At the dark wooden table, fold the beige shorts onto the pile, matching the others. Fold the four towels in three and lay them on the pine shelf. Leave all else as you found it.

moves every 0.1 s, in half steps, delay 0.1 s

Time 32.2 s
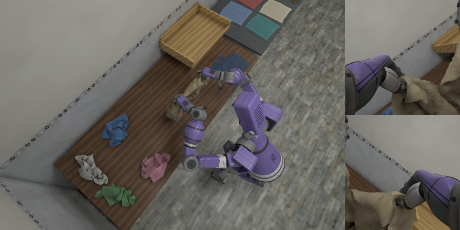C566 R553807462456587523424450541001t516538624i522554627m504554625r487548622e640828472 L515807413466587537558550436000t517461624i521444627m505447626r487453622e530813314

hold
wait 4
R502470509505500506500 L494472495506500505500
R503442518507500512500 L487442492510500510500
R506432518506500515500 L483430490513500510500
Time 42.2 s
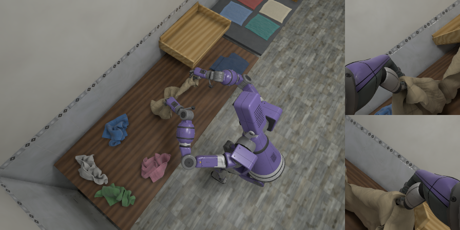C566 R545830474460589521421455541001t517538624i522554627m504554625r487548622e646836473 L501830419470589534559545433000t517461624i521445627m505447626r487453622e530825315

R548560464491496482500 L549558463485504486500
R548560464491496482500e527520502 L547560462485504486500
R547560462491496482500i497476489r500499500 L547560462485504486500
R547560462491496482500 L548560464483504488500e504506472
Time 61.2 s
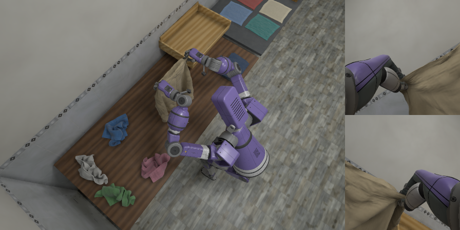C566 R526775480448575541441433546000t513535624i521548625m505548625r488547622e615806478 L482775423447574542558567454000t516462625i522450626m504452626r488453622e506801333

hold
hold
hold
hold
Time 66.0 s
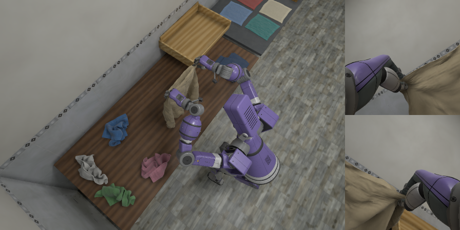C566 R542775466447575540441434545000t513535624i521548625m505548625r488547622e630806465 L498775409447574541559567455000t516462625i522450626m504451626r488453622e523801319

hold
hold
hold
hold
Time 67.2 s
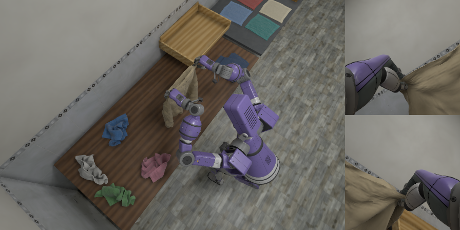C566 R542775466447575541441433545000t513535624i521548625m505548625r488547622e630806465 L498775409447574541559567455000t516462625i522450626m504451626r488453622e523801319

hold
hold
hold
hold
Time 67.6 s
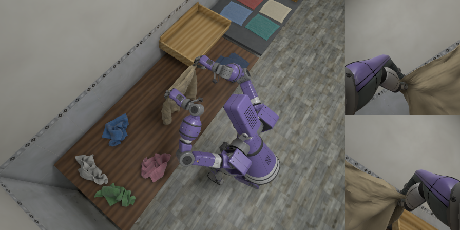C566 R542775466447575541441433545000t513535624i521548625m505548625r488547622e630806465 L498775409447574541559567455000t516462625i522450626m504451626r488453622e523801319

hold
hold
hold
hold
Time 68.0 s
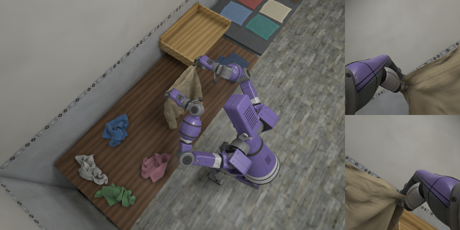C566 R542775466447575541441433545000t513535624i521548625m505548625r488547622e630806465 L498775409447574541559567455000t516462625i522450626m504452626r488453622e523801319

hold
hold
hold
hold
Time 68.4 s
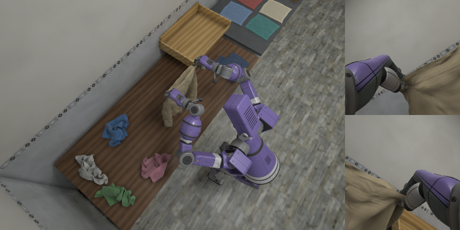C566 R542775466447575541441433545000t513535624i521548625m505548625r488547622e630806465 L498775409447574541559567455000t516462625i522450626m504451626r488453622e523801319

hold
hold
hold
hold
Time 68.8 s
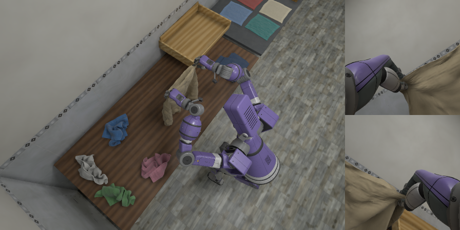C566 R542775466447575541441433545000t513535624i521548625m505548625r488547622e630806465 L498775409447574541559567455000t516462625i522450626m504451626r488453622e523801319

hold
hold
hold
hold
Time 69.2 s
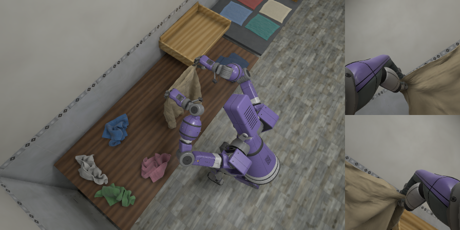C566 R542775466447575541441433545000t513535624i521548625m505548625r488547622e630806465 L498775409447574541559567455000t516462625i522450626m504452626r488453622e523801319

hold
R469500509502500503500 L468500507502500503500
R438500515505500506500 L435500515505500506500
R422504517506500508500 L421504518506500508500
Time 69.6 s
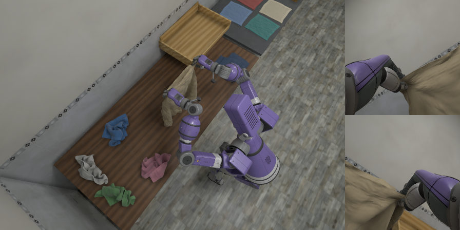C566 R535775468446573542442432544000t513535624i521548625m505548625r488547622e626806464 L492775411445573542558569456000t516462625i522450626m504451626r488453622e522803320

R425502517506500508500 L421504518506502508500
R428500518506500508500 L423500519506502508500
R428500518506502508500 L425500517506500508500e499510511
R426502519506502511500 L423502519505500509500e499508516
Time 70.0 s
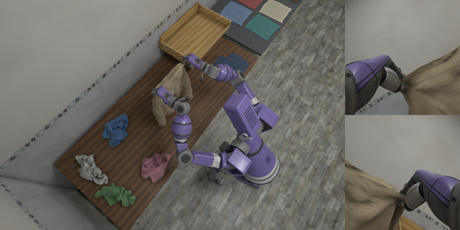C566 R521775471443569545445427542000t513535624i521548625m505548625r488547622e620806461 L477775414443568545554573458000t516462625i522450626m504451626r488453622e522806322

R425504517506500511500 L422504520506500511500e500506520
R422514523509500511500e464502473 L420514524509500511500
R417526526511500514500e470498475 L417524526511500514500
R418528528512498516500e469492473 L415530528512500516500
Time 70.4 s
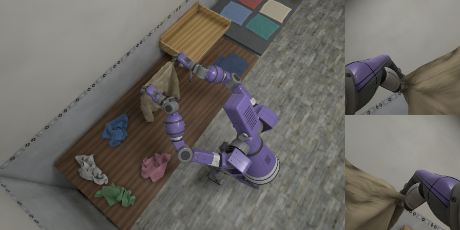C566 R501779477437560549452420537000t513536624i521548625m505548625r488547622e608806453 L457778420437561549548580463000t516462625i522450626m504452626r488453622e522809328

R424530526511498514500e464494467 L422532527511500514500
R452538517e480500480 L451542515
R485546507501500502500e500508503 L484548505
R501548502499500498500e511514514 L500548500499500498500
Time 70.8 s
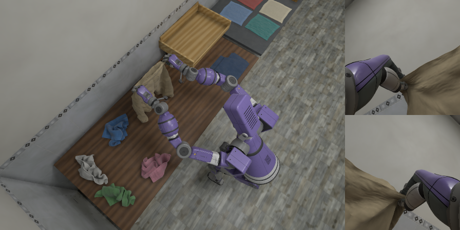C566 R490787481434554552457416533000t513536624i521548625m505548625r488547622e604806449 L446787424434554552543584466000t516462625i522450626m504451626r488453622e521815332

R506550498495500496500e515512516 L505548496498500497500
R522556483491500492500e528510526 L519556483494500492500
R541560468490500487500 L538562468489500486500
R551560461489500486500 L551560461488500484500
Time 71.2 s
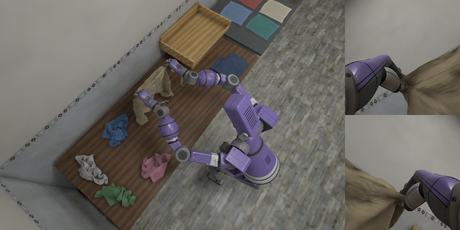C566 R493798478437559549453420537000t513536624i521548625m505548625r488547622e607808453 L449798422436559550547581463000t516462625i522450626m504451626r488453622e520819328

R553560461488500484500 L552562460488500484500
R551564461487500483500 L549564459488500484500
R551564461487500483500 L549564459488500484500
R552564460487500483500 L551566458487500483500
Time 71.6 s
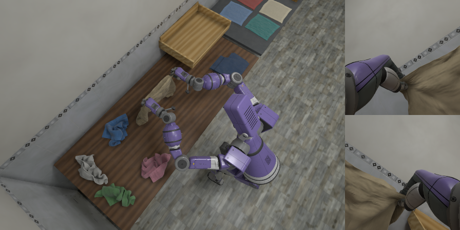C566 R505812469444570544445429543000t513535624i521548625m505548625r488547622e616811460 L461812413443570544555572457000t516462625i522450626m504451626r488453622e519825315

R552564462488500484500 L552564460487500483500
R550562464488500484500 L549562462488500484500
R551564461487500483500 L549566459488502484500
R551564461488496484500 L549566459488504484500e511504451
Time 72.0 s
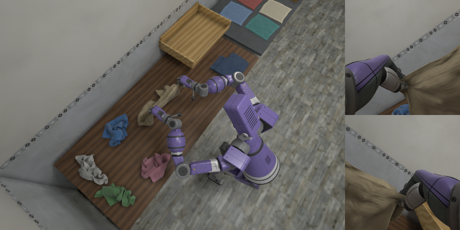C566 R518828459454581536436441550000t513535624i521548625m505548625r488547622e623816464 L473828403453580537563559451000t516462625i522449626m504451626r488453622e521830302

R552566460489494483500 L551566458486506485500
R552564460489494483500 L552564460486506485500
R552566460491494485500 L553568457486506485500
R552566460491494485500 L551568458486506485500
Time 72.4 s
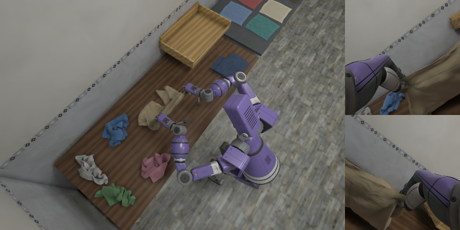C566 R528841451461587529429451551000t513535624i521548625m505548625r488547622e627819466 L484841395462587531566549444000t516462625i522449626m504451626r488453622e523831294

R551564461489494486500 L551566461488506484500
R553568461488494484500 L552568460488506484500
R552568460489494483500e518516507 L553570457486506485500
R552568460489494483500e518516507 L553570457486506485500
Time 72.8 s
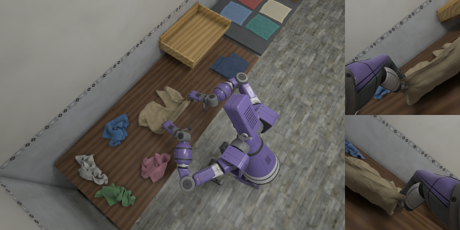C566 R540856442470593520422463551000t513535624i521548625m505548625r488547622e632824468 L495856386472593525568537437000t516462625i522449626m504452626r488453622e527833284

R552566460491494485500 L551568458486508485500
R552566460489494486500 L552568460487508487500
R551564461491494485500 L551568461489506486500
R544554466491492485500 L546556465486506485500
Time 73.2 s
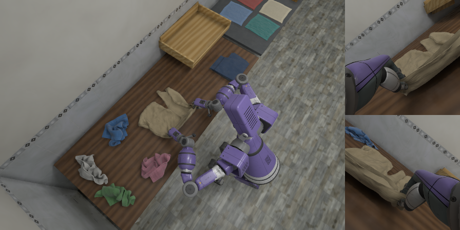C566 R552871433480597512416476549000t513535624i521548625m505548625r488547622e635829469 L507871376483597517568524431000t516462625i522449626m504452626r488453622e532833276

R540544469489490483500 L541546468485506487500
R539540472491488482500 L538542468485506487500
R538540471492488483500 L537540469486506485500
R538540468492490483500 L538540468486506485500
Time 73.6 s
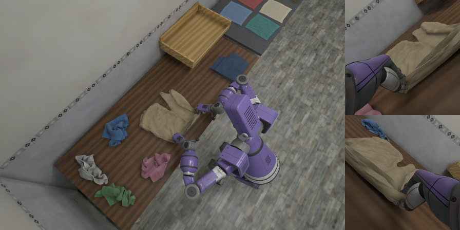C566 R561881426491599505411490544000t513536624i521548625m505548625r488547622e638833470 L517881369493599507567510426000t516462625i522449626m504452626r488453622e535833272

R535536473492490483500 L536538472486506488500
R522524483 L522526483
R508508497498498497500 L505510494498502497500
L499502498
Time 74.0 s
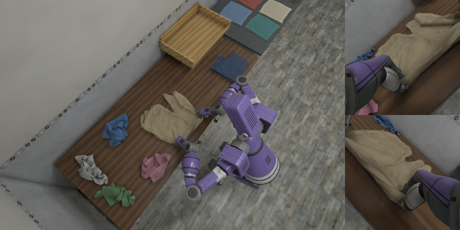C566 R567888421500600500408500539000t513535624i521548625m505548625r488547622e639836470 L523888364500600500564501423000t516462625i522449626m504451626r488453622e537833269

L499500498
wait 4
R500500500t505529488
Rt504519493i499491496m499500498r499507501 Lt502477490i498509496m500502497r499493501
Rt502498499i500512501m499511500r499520502 Lt500501498i499491500m500491498r499480502
Rt502483501i500524500m499523502r499528501 L499502498t499519500i500480501m500478501r499472501
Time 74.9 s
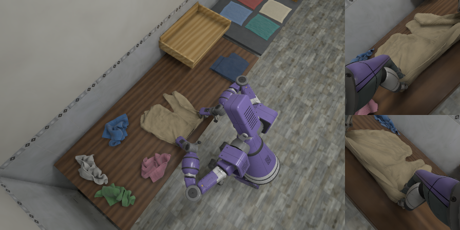C566 R568888420500600500408500539000t513537623i521551626m505551624r487555623e639836470 L523888364500600500564500423000t516460624i522446626m503448625r487445623e537833269

Rt502479501i500524500m499520501r500519500 Lt499524500i499477499m501475501r500479500
Ri500519499m500514500r501507498 Li499479498m501482500r501491498
Rt500494500i500508499m500508499r501504498 Lt500508499i499490498r501497498
Ri500502500r501503499 Lt500501500i500498500
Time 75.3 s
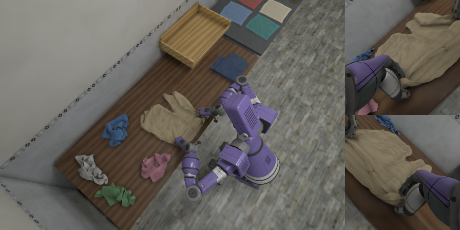C566 R568888421500600500408500539042t515517624i521576625m504572625r487573622e639836470 L523888364500600500564500423044t515483624i521422625m504425625r487426622e537833269

Rt500501500 Li500502501
hold
Ri500499500 Lm500501500
hold
R500502500
R503502500
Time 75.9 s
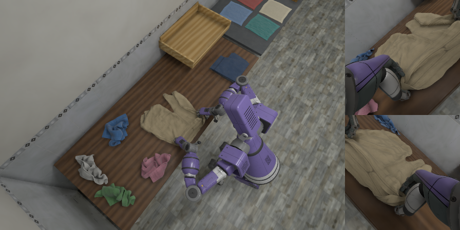C566 R568888421500600500408500539042t515518624i521575625m504575625r488576622e639836470 L523888364500600500564500423042t515482625i521424625m504425625r487424621e537833269

L502502499
hold
R500498500 L500498497
R505480504 L498478494
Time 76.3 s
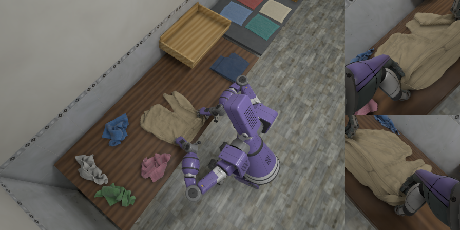C566 R568888421500600500408500539042t515518624i521575625m504575625r488576622e639836470 L523888363500600500564500423042t515482625i521424625m504425625r487424621e537833269

R508458507 L497458492
R509448508 L497450492
R510448513e518462507 L491448492
R505446539500498500500 L471442492500502500500
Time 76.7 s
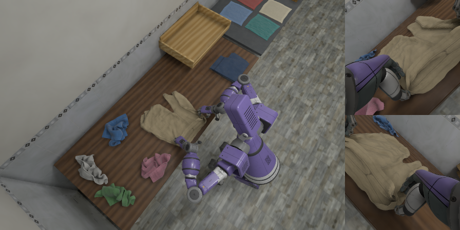C566 R570879422500600500408500539042t515518624i521575625m504575625r488576622e642829471 L523879362500600500564500423042t515482625i521424625m504425625r487424621e538829267

R499442567500496500500 L452438494500506500500
R497442578500496500500 L445438497500508500500
R497442578500496500500 L444438496500508500500e490484510
R497442581500496500500 L444436496500508500500
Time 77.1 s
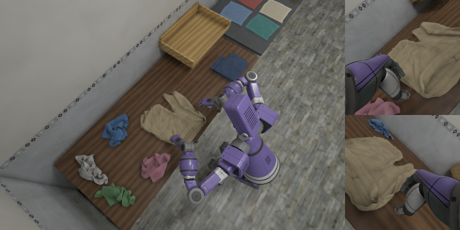C566 R570868434500600500407500537042t515518624i521575625m504575625r488576622e652824472 L514867361500600500561500421042t515482625i521424625m504425625r487424621e538827267

R497440581500496500500 L444436496500506500500
R497442578500494500500 L445440494498506501500
R497442578 L444438496498506501500
R498444580502496499500 L444438496500508500500
